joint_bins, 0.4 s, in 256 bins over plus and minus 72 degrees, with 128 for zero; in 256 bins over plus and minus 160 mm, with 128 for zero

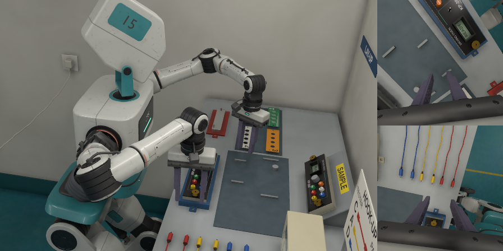R joints 141 62 -114 120 -59 97 143, 342 -269 130, 1 1 -100, -100 -5 -1, 60. L joints 111 26 -97 84 109 -94 -64, 493 118 82, -1 0 -100, -85 53 1, 39. Torso joints 195. Base. Camera 461 -1283 955, -11 86 -50, 99 16 5

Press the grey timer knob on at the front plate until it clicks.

132 141 127 124 123 139 116 120 120 105 126 72 124 124 95 78 128 128 128 128
